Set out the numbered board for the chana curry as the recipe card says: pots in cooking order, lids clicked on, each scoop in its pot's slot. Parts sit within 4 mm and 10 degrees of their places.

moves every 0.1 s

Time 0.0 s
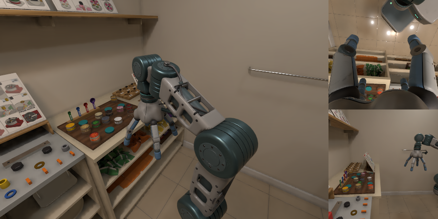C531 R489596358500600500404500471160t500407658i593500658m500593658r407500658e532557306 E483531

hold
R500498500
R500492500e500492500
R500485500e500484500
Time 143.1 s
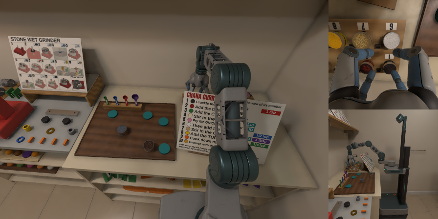C548 R545653416500600499427501568074t500453657i547500657m500547657r454500657e550572346 E505548

R444500494501487500500
R445500490500488500500
R446500486500488500500
R447499483500488501500
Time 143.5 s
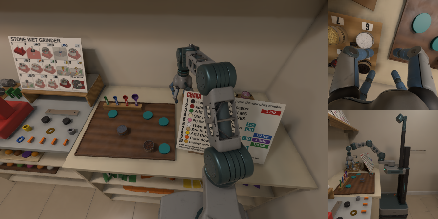C548 R522653412501600500416500554074t500453657i547500657m500547657r454500657e538571344 E505548

R448499480500488501500
R448500479500488500500
R448500479500488500500
R448500479499489500500
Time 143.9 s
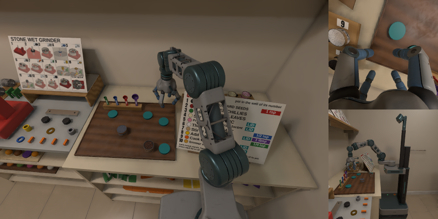C548 R500653404500600500408500539074t500453657i547500657m500547657r454500657e528568340 E505548

R448499479499489500500
R450505479500490500500
R455513481500491500500
R467520486500492501500
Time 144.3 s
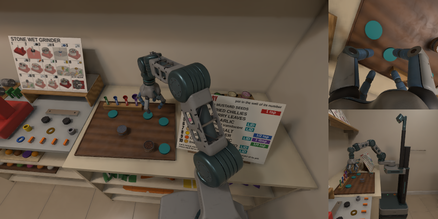C548 R480655395501600500403501525074t500454657i547500657m500547657r454500657e517569337 E505548

R483524493500494501500
R495519498500496501500e499508504
hold
R501502500500500500500
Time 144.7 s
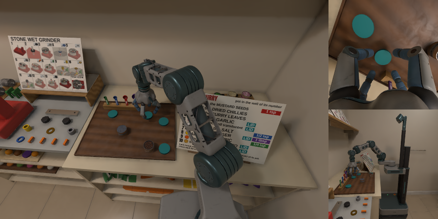C548 R475663393500600500402500519074t500454657i547500657m500547657r454500657e514572338 E505548

R500500500
hold
R501501501i499500500
R501511500t500504500i492500499m500492499r507500499
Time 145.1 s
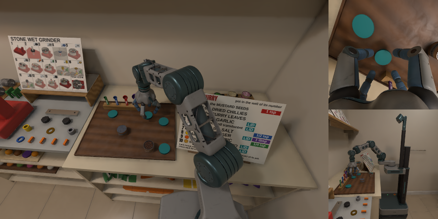C548 R475663394500600500402500519074t500454657i547500657m500547657r454500657e514572338 E505548

R500521500t500500501i499500500m500499500r500500501
R500523501t500507499i490500498m500490498r510500498
R500517500t500499501i503500501m500503501r497500501
R501509500t500499500m500503501
